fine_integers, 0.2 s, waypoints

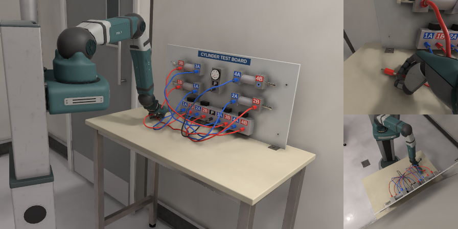R 530 455 848, -2 62 -79, 100 3 0, 0, tips 18 36 108, 19 53 110, 6 43 74. Base. Camera -115 -1030 1396, 42 85 -31, 90 -43 5
52977,45454,84837,-18098,-18598,-6245,0,1762,3632,10756,1940,5276,10953,630,4344,7392,0,0,0

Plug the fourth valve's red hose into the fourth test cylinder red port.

52945,45493,84766,-18097,-18584,-6286,43,1960,5332,9652,2225,3631,9700,630,4344,7142,1,0,-2
